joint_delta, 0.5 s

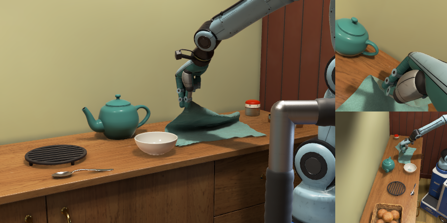R joints -48 -15 16 117 -28 30 43, 612 357 123, 0 0 -100, 90 43 0, 0, tips 17 48 148, 30 56 148, 7 61 150, -12 51 67, -26 50 61. Camera -921 398 433, 98 1 -22, 1 -100 -1

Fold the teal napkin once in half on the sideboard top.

R417516581478325528809500t505534484i493487494m499482489r499500501l500500500
